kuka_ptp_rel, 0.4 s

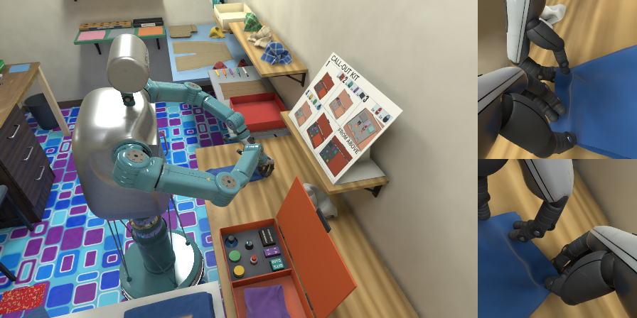R joints 71 11 -82 69 46 -56 37, 579 6 14, -7 -3 -100, 88 47 -8, 0, tips 17 45 122, 23 56 124, 4 55 124. L joints 69 35 -82 89 59 -45 13, 544 98 23, 0 0 -100, -71 71 0, 26, tips 15 -26 124, 21 -67 125, 4 -68 125. Torso joints 296. Base. Camera 234 -949 1012, 17 73 -66, 97 -23 0

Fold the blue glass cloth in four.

L: PTP_REL {A1 -0.60, A2 -0.29, A3 -0.22, A4 -0.75, A5 -0.21, A6 0.75, A7 -0.70}
L: GRIP(26.5)
